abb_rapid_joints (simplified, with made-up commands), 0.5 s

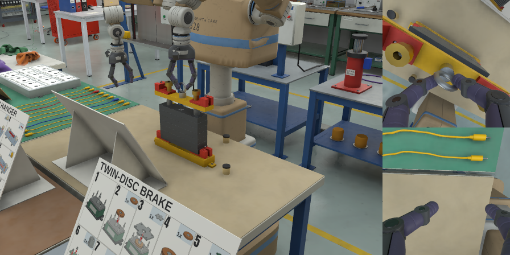R joints 107 55 -125 123 -67 -4 -25, 303 -348 946, 0 0 -100, -100 0 0, 64, tips 0 -19 146, 0 62 147. L joints 127 11 -128 103 -53 29 -57, 388 157 1067, 0 0 -100, 56 -83 0, 16, tips 0 16 146, 0 -16 147. Torso joints 582. Base. Camera 1327 1154 1510, -64 -65 -40, -71 70 -1
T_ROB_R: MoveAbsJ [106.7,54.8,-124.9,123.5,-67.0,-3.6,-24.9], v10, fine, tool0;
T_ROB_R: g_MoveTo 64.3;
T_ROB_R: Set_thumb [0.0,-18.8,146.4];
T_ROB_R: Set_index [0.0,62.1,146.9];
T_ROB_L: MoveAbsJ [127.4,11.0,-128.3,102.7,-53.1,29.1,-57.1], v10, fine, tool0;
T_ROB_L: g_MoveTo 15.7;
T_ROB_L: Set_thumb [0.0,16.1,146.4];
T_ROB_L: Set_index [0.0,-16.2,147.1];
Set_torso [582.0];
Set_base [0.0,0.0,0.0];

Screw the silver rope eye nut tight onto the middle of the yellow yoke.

T_ROB_R: Set_thumb [0.0,-19.0,145.6];
T_ROB_R: Set_index [0.0,62.0,146.9];
T_ROB_L: MoveAbsJ [127.5,10.9,-128.4,102.8,-52.9,29.1,-57.9], v10, fine, tool0;
T_ROB_L: g_MoveTo 46.3;
T_ROB_L: Set_thumb [0.0,34.3,145.0];
T_ROB_L: Set_index [0.0,-33.4,145.7];
Set_base [-0.1,0.2,0.0];
